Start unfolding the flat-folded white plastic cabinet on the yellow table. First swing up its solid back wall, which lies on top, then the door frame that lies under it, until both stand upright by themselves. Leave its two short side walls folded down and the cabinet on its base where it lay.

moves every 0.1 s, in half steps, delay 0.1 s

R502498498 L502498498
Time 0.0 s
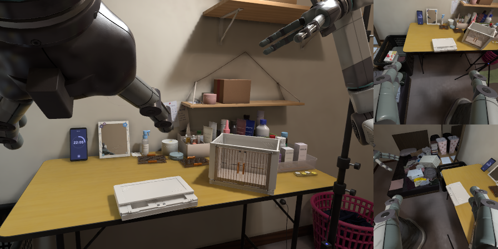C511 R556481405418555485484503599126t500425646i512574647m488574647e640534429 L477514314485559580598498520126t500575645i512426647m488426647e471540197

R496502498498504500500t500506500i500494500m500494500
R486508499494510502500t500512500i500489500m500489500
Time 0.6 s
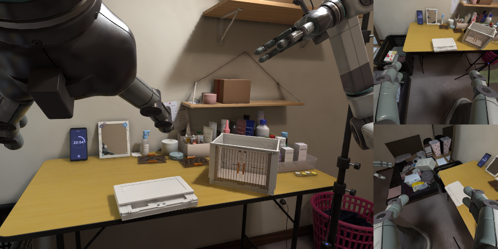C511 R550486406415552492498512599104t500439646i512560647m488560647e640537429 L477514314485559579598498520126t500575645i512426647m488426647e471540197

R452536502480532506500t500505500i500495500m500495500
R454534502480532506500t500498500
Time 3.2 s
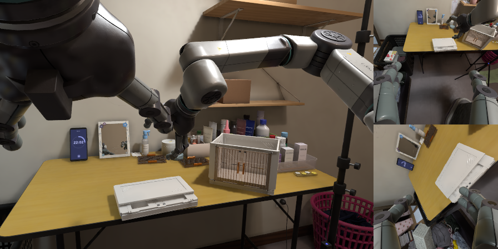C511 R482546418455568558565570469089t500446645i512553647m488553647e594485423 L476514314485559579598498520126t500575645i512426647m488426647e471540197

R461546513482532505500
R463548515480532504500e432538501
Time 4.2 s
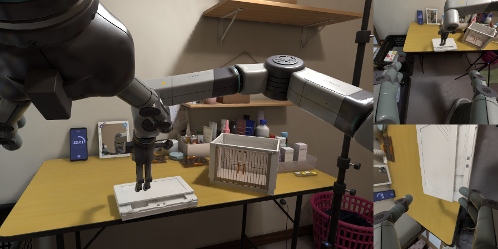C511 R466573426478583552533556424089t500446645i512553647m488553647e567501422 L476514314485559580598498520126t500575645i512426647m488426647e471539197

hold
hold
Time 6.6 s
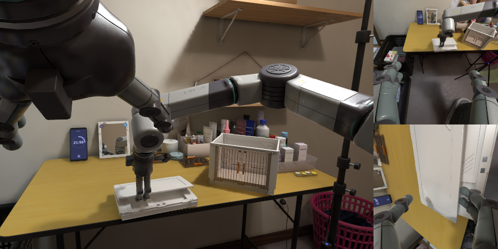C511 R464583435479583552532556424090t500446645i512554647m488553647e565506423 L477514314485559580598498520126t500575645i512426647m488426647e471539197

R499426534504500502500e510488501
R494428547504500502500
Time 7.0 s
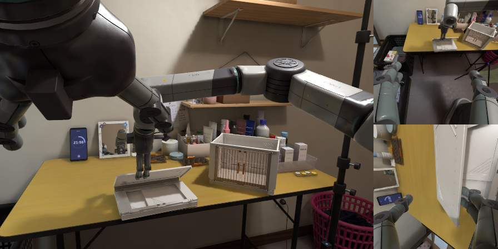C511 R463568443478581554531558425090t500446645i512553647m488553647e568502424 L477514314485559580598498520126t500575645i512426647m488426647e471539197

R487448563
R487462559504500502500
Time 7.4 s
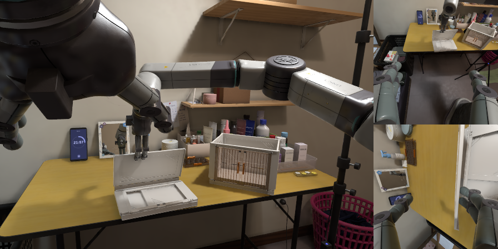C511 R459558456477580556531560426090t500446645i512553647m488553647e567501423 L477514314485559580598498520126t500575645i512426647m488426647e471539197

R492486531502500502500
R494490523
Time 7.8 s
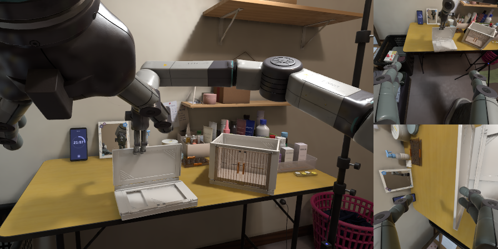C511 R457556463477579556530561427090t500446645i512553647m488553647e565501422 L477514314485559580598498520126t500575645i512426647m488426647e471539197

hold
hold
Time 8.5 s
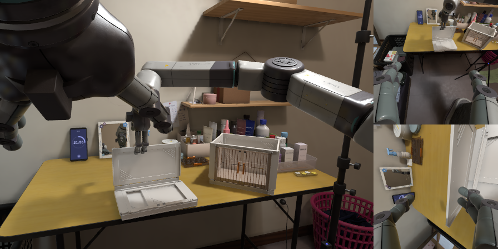C511 R458556461475578557535562430081t500451645i512549647m488549647e568502423 L476514314485559580598498520126t500575645i512426647m488426647e471539197

R555500463509470491500i500488500m500488500e560498523
R564504467511468491500t500503500i500495500m500495500e568502525
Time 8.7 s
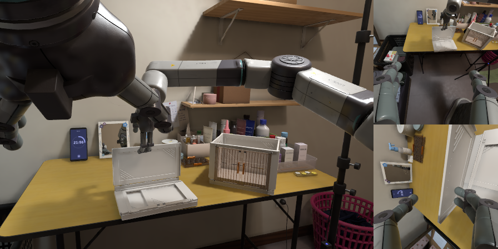C511 R462556457471577557543564436068t500458645i512543647m488543647e574500425 L477514314485559580598498520126t500575645i512426647m488426647e471539197

R568512474511468489500t500503500i500495500m500495500
R570512478511468489500t500504500i500496500m500496500
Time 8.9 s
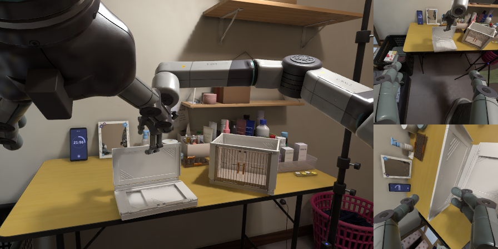C511 R469557454467575557553565445061t500459645i512537647m488537647e582500428 L477514314485559580598498520126t500575645i512426647m488426647e471539197

R573516482511468489500t500505500
R575518484511466489500t500505500
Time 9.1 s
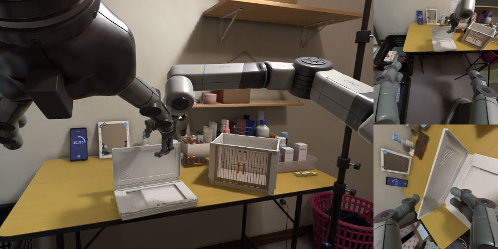C511 R476558451462574556561565455058t500461645i512536647m488536647e591501431 L477514314485559580598498520126t500575645i512426647m488426647e471539197

R577522490511466491500i500497499m500497499
R578526494511466491500i500499500m500499500e591552511
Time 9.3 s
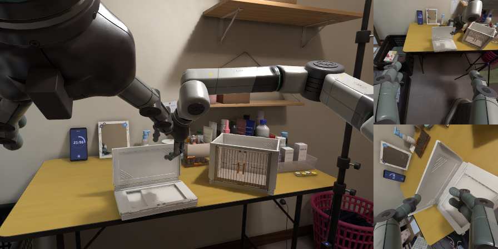C511 R484560450458573554569564467052t500464645i512533647m488533647e601504433 L477514314485559580598498520126t500575645i512426647m488426647e471539197

R574530498511468489500e587564507
R570534500511468489500i500501500m500501500e584564497
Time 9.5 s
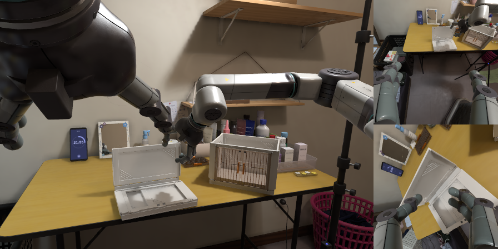C511 R493564449453572552575563479050t500465645i512532646m488532646e613509434 L477514314485559580598498520126t500575645i512426647m488426647e471540197

R563534505509470491500
R549536508507474493500
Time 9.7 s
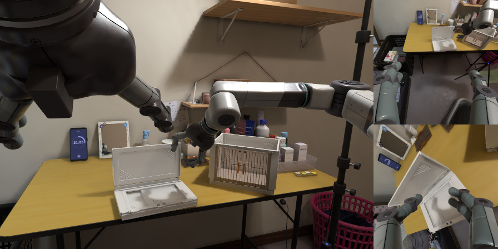C511 R500567449450572549579561491050t500466645i512532647m488532647e623517434 L477514314485559580598498520126t500575645i512426647m488426647e471539197

R531530512507482493500
R519526511506486496500
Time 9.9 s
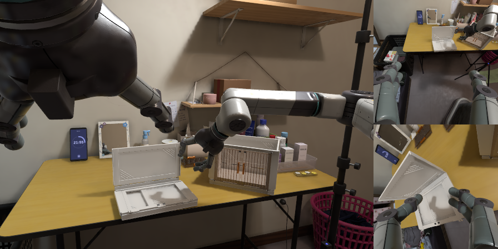C511 R506572450447572546581559501050t500466645i512533647m488533647e630524432 L477514314485559580598498520126t500575645i512426647m488426647e471540197

R508514505
hold
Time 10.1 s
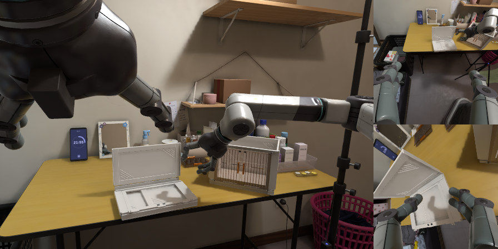C511 R508575451446572544582557507050t500466645i512533646m488533646e633527432 L477514314485559580598498520126t500575645i512426647m488426647e471539197

hold
hold
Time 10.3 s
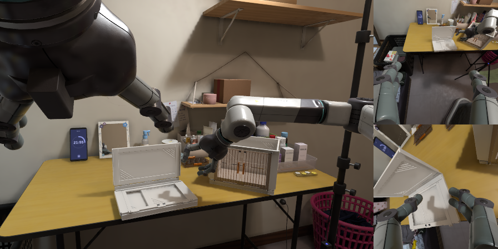C511 R508576452446572544582557508050t500466645i512533646m488533646e634527431 L477514314485559580598498520126t500575645i512426647m488426647e471539197

R502496498
hold
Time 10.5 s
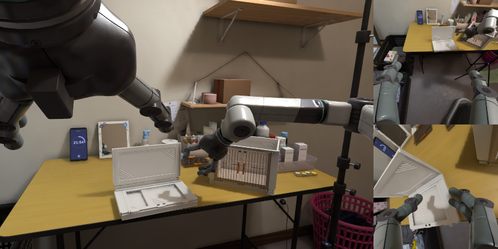C511 R508576452446572544582557508050t500466645i512533646m488533646e634527431 L477514314485559580598498520126t500575645i512426647m488426647e471539197

R502496496
hold
hold
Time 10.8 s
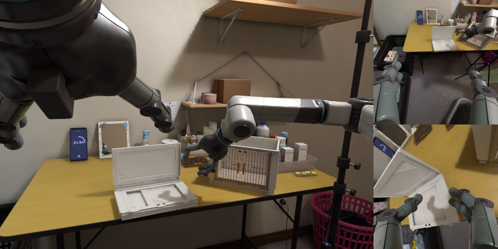C511 R508576451446572544582557508050t500466645i512533646m488533646e634527431 L477514314485559580598498520126t500575645i512426647m488426647e471539197

hold
R491512513
R480530530500500498500
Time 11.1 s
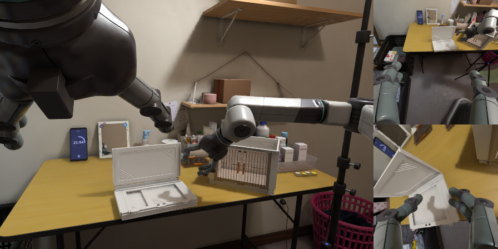C511 R508576451446572544582557508050t500466645i512533646m488533646e634527431 L477514314485559580598498520126t500575645i512426647m488426647e471539197

R475546538
R475552540
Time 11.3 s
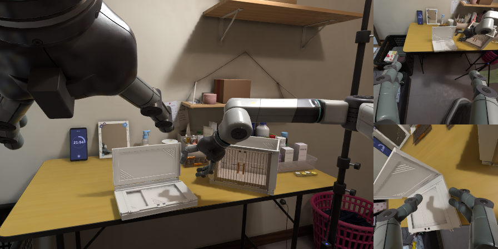C511 R506579455446572544582557508050t500466645i512533646m488533646e631525432 L477514314485559580598498520126t500575645i512426647m488426647e471539197

R479554538
R482550532
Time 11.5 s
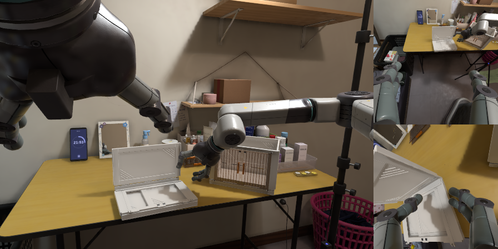C511 R503585459447572544582556507050t500466645i512533646m488533646e626522434 L477514314485559579598498520126t500575645i512426647m488426647e471540197

R486538521
R487522513
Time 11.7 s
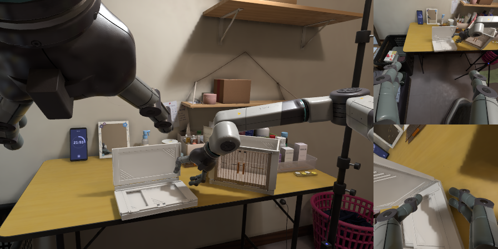C511 R501592463447572544582556507050t500466645i512533646m488533646e622521434 L477514314485559579598498520126t500575645i512426647m488426647e471539197

R488510505
R488502499
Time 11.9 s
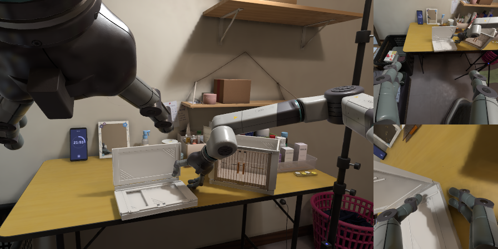C511 R499595465447572544582556507050t500466645i512533646m488533646e619520435 L477514314485559579598498520126t500575645i512426647m488426647e471539197

R490498497e480500502
R492494495e486500503
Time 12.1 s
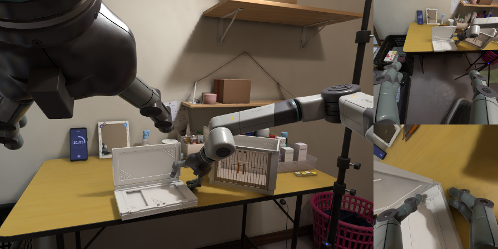C511 R497596465447572544582556507050t500466645i512533646m488533646e617519435 L477514314485559580598498520126t500575645i512426647m488426647e471539197

R496490494
R496478496
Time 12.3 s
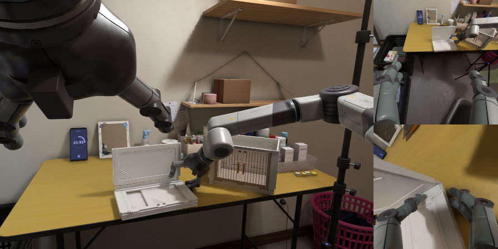C511 R496596465447572544582556507050t500466645i512533646m488533646e616519435 L477514314485559580598498520126t500575645i512426647m488426647e471539197

R496466498496500502500
R498454496494498502500
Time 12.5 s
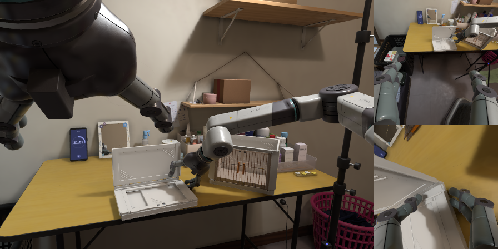C511 R496594465447572544582556507051t500466645i512533646m488534647e616519435 L477514314485559579598498520126t500575645i512426647m488426647e471539197

R501442492488498501500m500498500
R505432488484500501500
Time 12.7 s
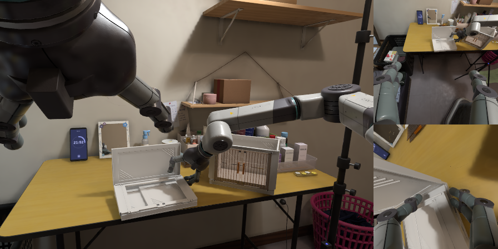C511 R495590464446573542582557507051t500466645i512533646m488534647e618519435 L477514314485559580598498520126t500575645i512426647m488426647e471539197

R510426479480500502500
R515424467480500500500m500498500
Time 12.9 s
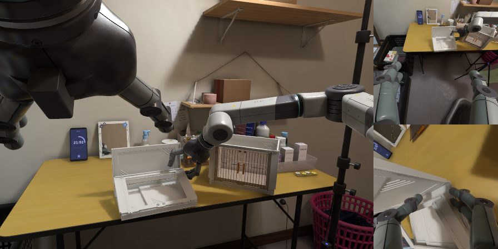C511 R496583463445575538581558503051t500466645i512533646m488534647e620518435 L477514314485559580598498520126t500575645i512426647m488426647e471539197

R519432456484500499500
R520442450488500499500
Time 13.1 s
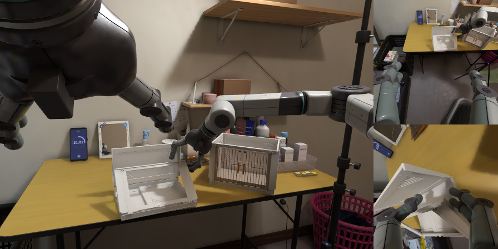C511 R497575460445578532581558499050t500466645i512533646m488533647e623519434 L477514314485559580598498520126t500575645i512426647m488426647e471540197

R522456448490500499500
R520466450
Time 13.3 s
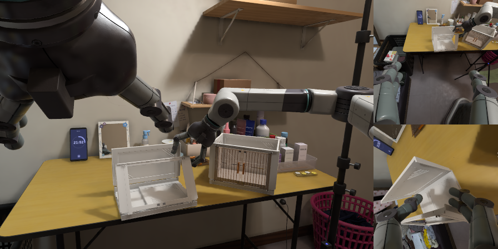C511 R499569455446579528582558496050t500466645i512533646m488533647e626519433 L477514314485559580598498520126t500575645i512426647m488426647e471540197

R519474456496500500500
R515482465498500500500
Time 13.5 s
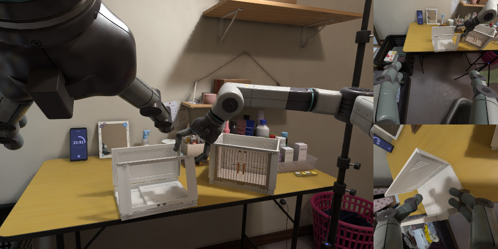C511 R502565449446580526582557495050t500466645i512533646m488532647e628520433 L477514314485559580598498520126t500575645i512426647m488426647e471540197

R512490473m500501500
R509494481
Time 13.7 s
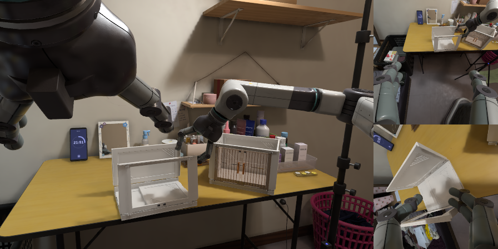C511 R503563445445580525582558494050t500466645i512533646m488532647e629521433 L477514314485559580598498520126t500575645i512426647m488426647e471540197

R505496490
hold
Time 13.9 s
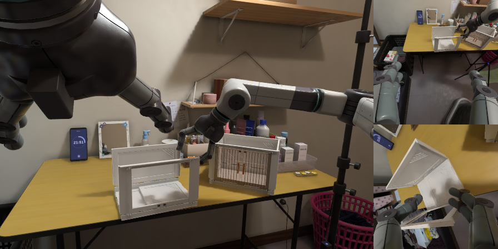C511 R504563443446580526582558494050t500466645i512533646m488533647e630522432 L477514314485559580598498520126t500575645i512426647m488426647e471540197

R502496498
hold
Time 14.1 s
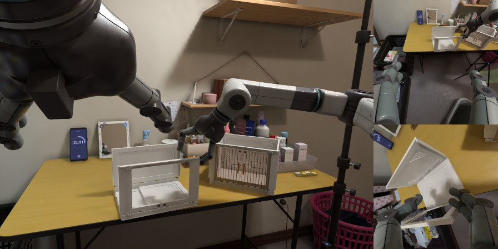C511 R504563443446580525582557494050t500466645i512533646m488533647e630522432 L477514314485559580598498520126t500575645i512426647m488426647e471540197

R502494500t500497500i500503500m500503500
R508486503t500492500i500509500m500509500
R514474505t500486500i500514500m500514500
